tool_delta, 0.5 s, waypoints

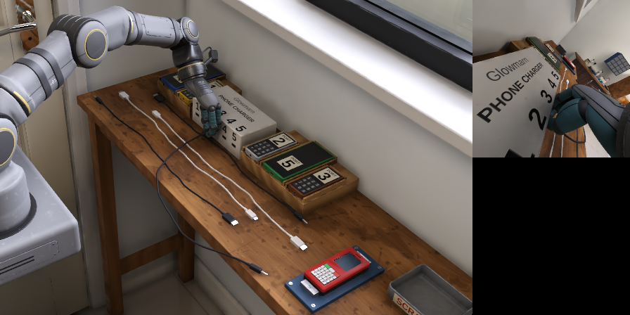R -18 854 1243, 4 100 -7, 50 -7 -86, 9, tips 10 29 104, 18 50 105, 4 52 106. Base. Camera 1689, 3 60 80, 100 -5 0

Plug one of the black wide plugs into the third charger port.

R508499500499500502491t509537478i499476487m500484492 B500500500
